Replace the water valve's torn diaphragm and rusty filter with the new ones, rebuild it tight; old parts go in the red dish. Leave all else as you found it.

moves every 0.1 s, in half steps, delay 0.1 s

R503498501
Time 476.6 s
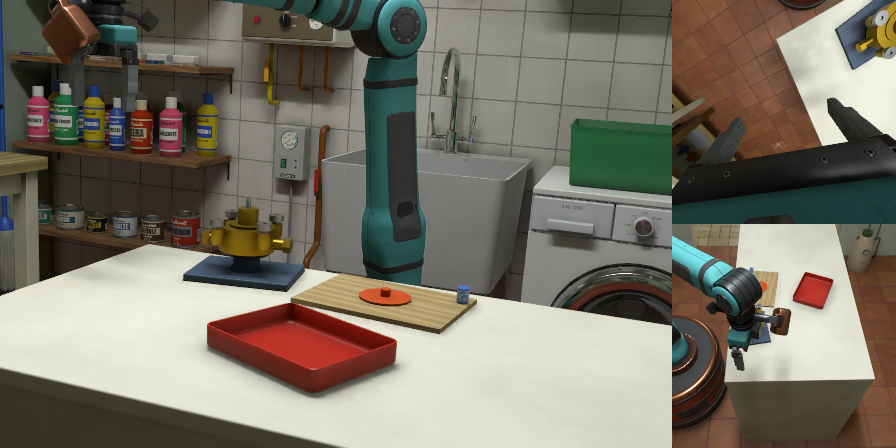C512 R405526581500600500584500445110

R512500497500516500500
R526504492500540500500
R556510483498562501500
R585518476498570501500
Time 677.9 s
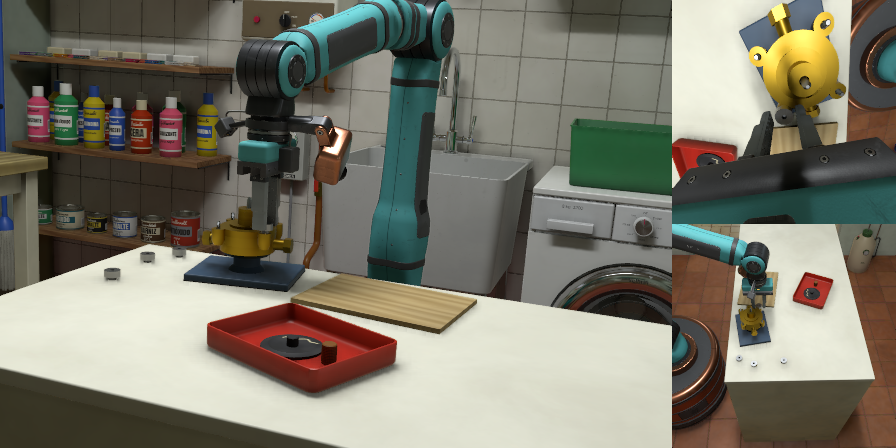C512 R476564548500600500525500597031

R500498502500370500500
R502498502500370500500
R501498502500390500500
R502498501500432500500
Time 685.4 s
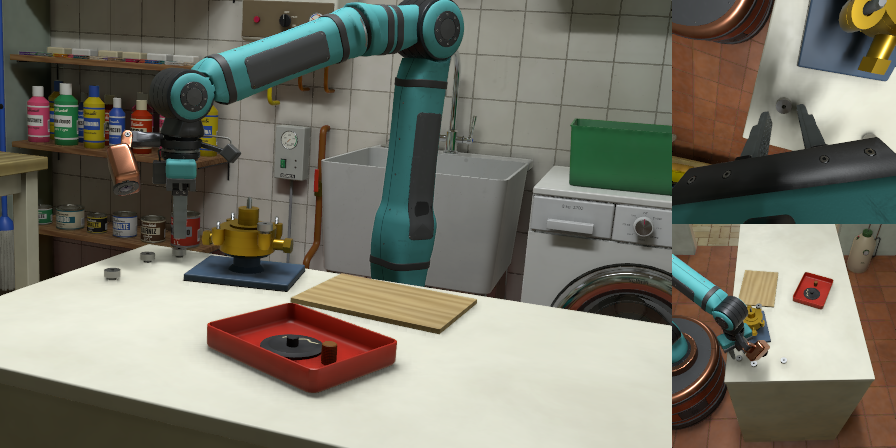C512 R437577583500600500520500402035

R502500501
hold
hold
R502510501
R502522501
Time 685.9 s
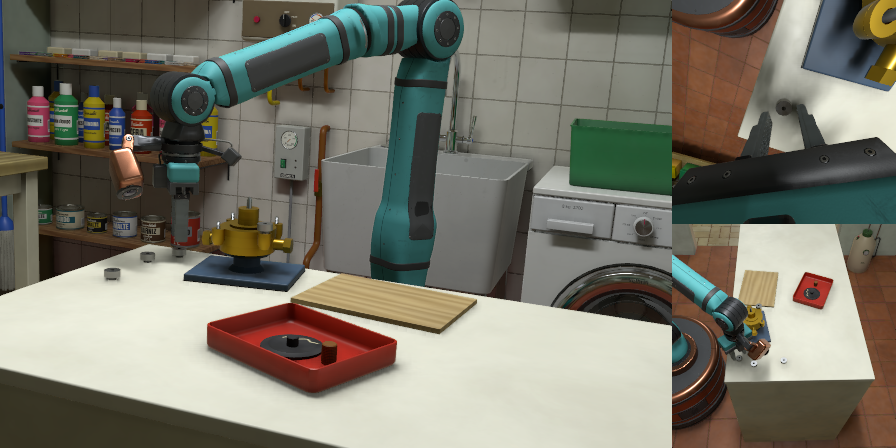C512 R437579583500600500529500404035

R502530501
R502528501
R502518501
hold
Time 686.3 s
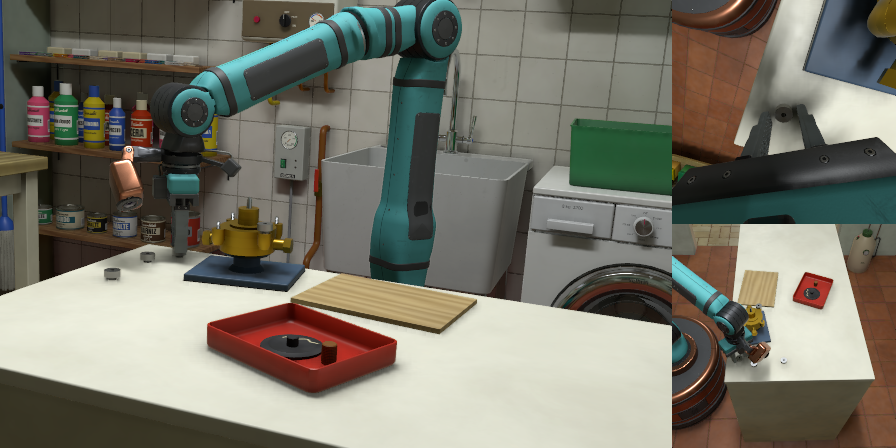C512 R437583583500600500529500404035

hold
hold
R501498502500500500465
hold
hold
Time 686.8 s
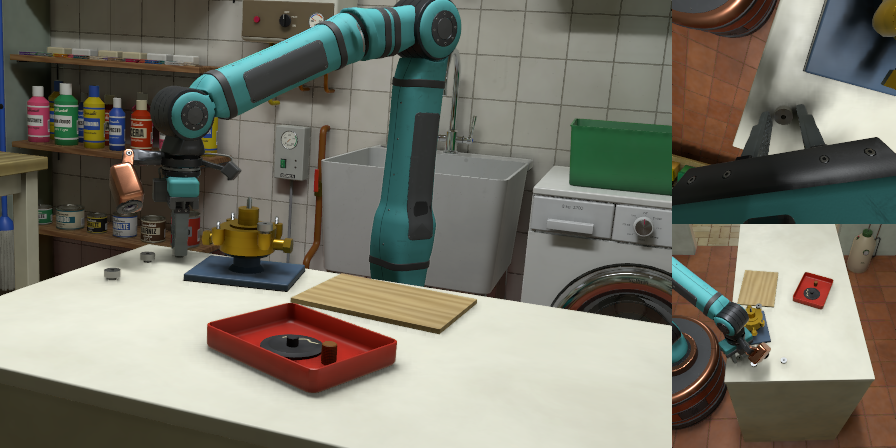C512 R437585583500600500529500404024

R502498501
R502496501500498500500
R502482501500484500500
R502464501500464500500
R503444499500428500500
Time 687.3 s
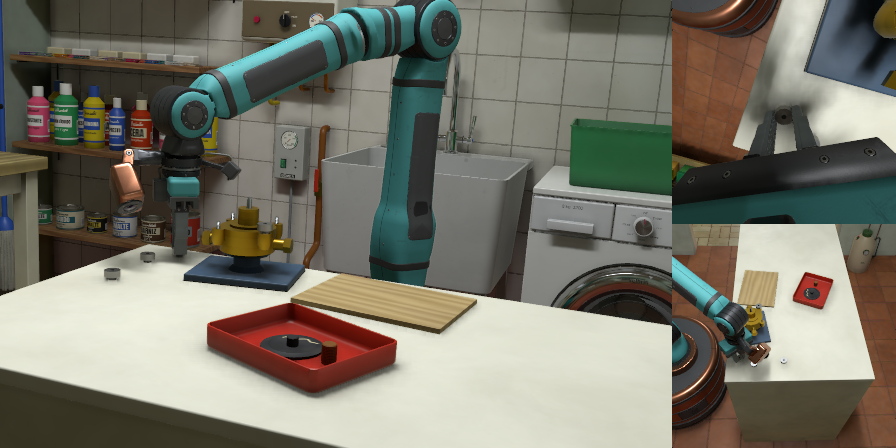C512 R437585583500600500530500405022

R504430500500396500500
R506422497500374500500
R510420497500366500500
R513422494499364498500
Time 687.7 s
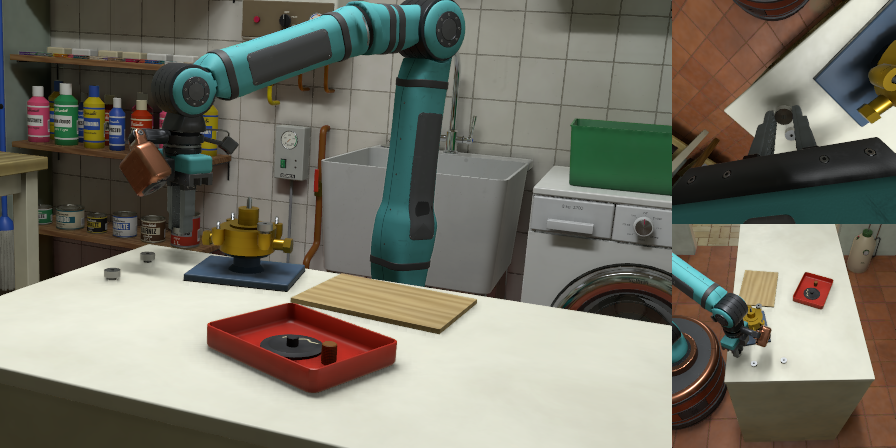C512 R438573582499600500577501436022

R519426492499364498500
R527430486499366498500
R537436482500366500500
R550450475500364500500
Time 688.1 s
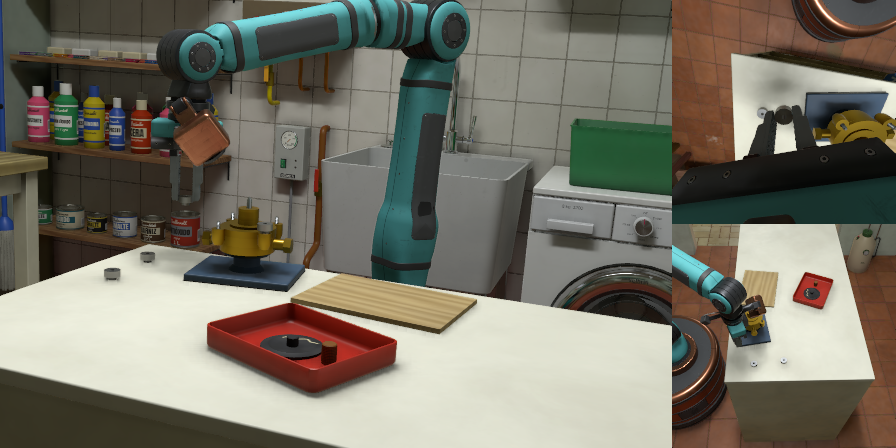C512 R441560581500600499599500514022

R558466470500364500500
R563482466501364498500
R566492466501366499500
R567506467500364500500
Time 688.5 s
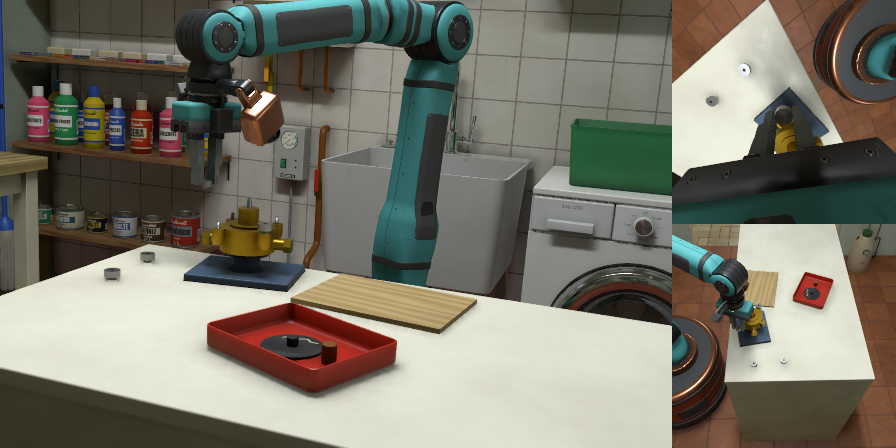C512 R450553576500600500556500583022

R561516469500364500500
R543530478500364500500
R522534489500374498500
R507528498500412498500
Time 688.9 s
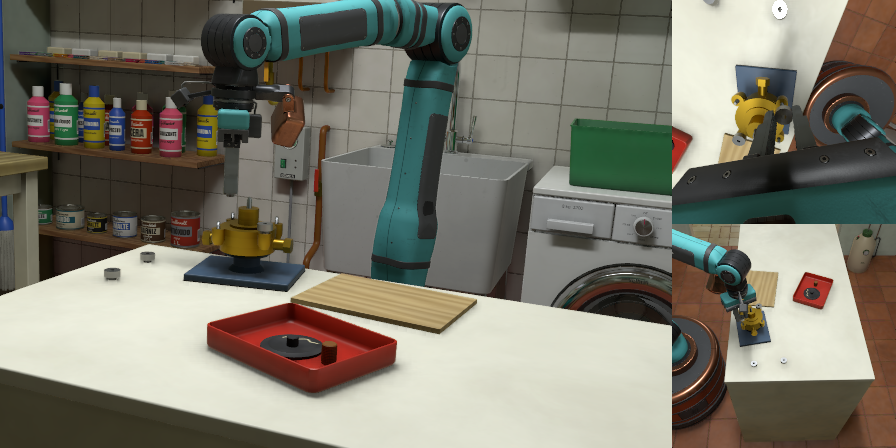C512 R460556570500600500476500597022

R502512501500456500500
hold
hold
hold
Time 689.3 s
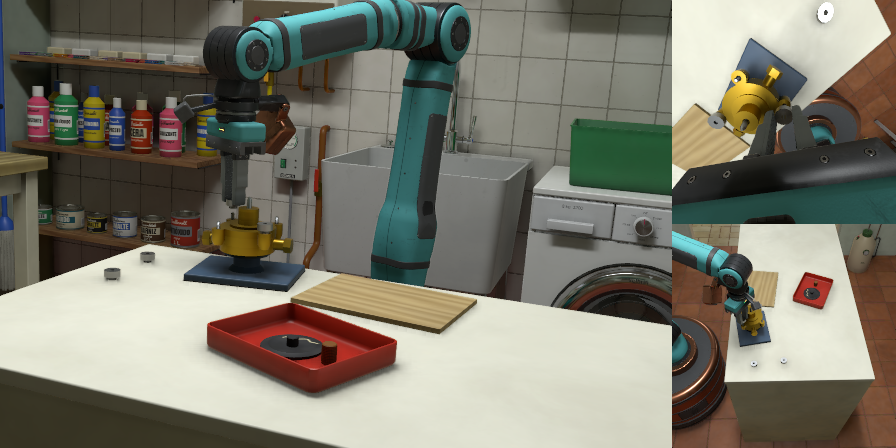C512 R461560570500600500441500580022

R500508503
R500516503
R500522503
R502520501
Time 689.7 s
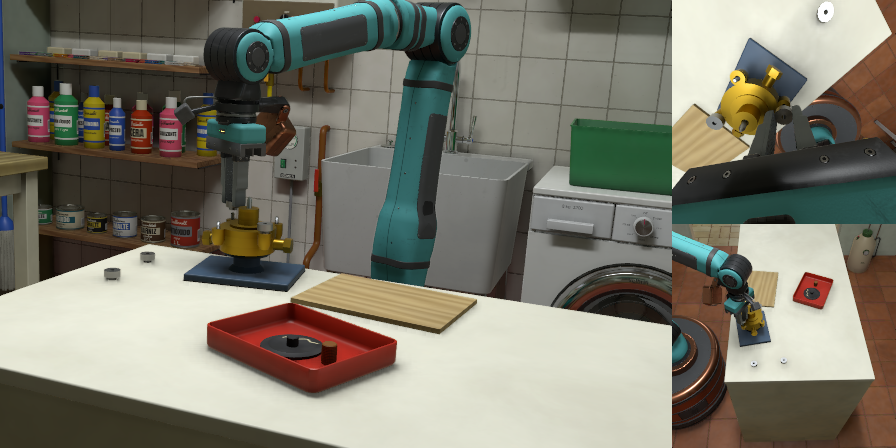C512 R461561570500600500441500581022

R502514501
hold
hold
R502500501500544500500
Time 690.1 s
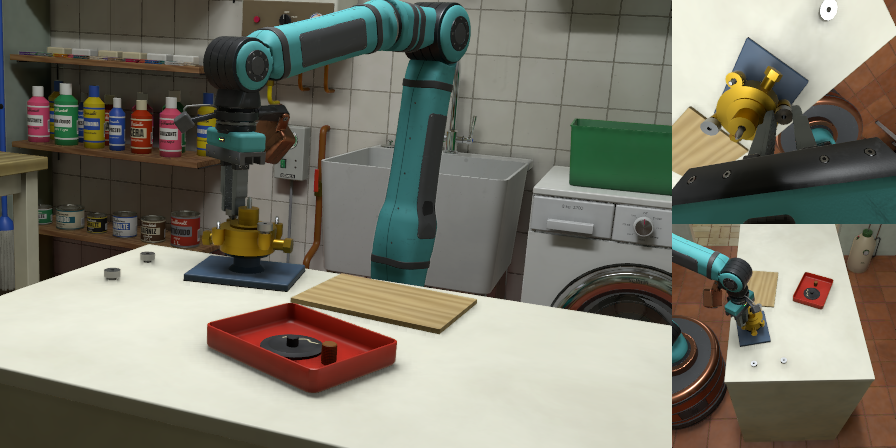C512 R461564570500600500441500581022

R502500501500590500500
R502502501500626500500
R502502501500632500500
R502502500500634500500
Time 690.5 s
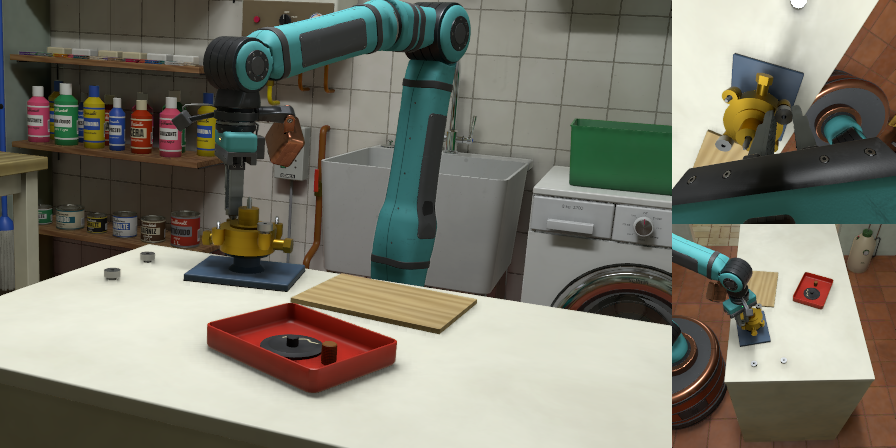C512 R461564570500600500479500598022

R500500502500634500500
R500500502500634500500
R501500502500634500500
R501500502500634500500
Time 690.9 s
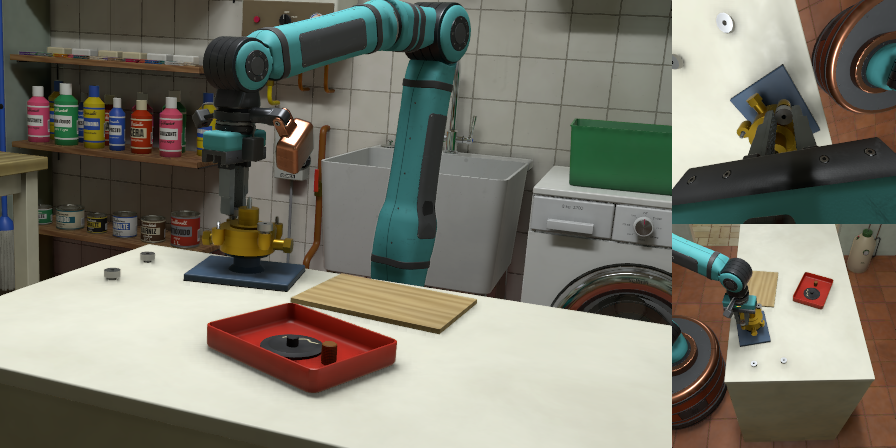C512 R461564570500600500557500582022

R501500501500634500500
R502500501500632500500
R502500501500632500500
R502500502500634500500
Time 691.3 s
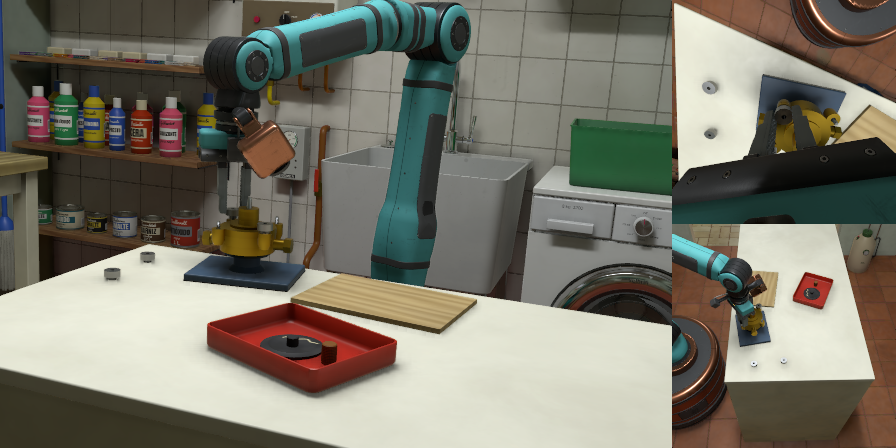C512 R461564570500600500599500515022

R500500502500634500500
R500500502500634500500
R501500502500634500500
R501500502500634500500
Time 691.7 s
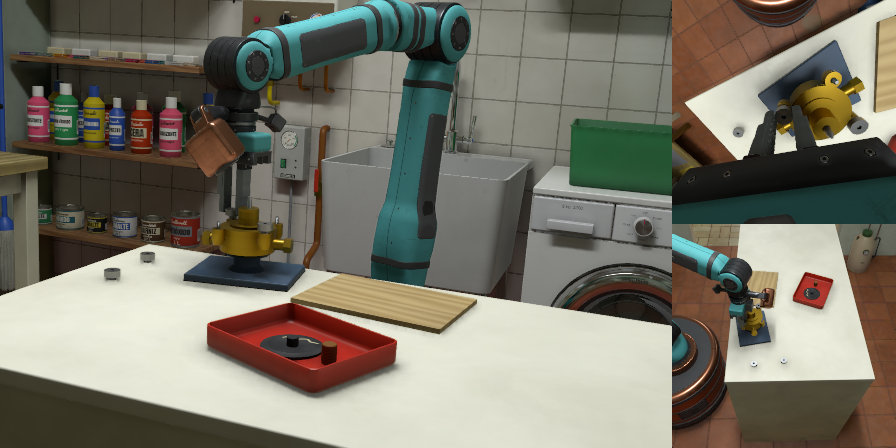C512 R461564570500600500579500439022

R502500501500634500500
R502500501500634500500
R502500501500634500500
R502500502500634500500
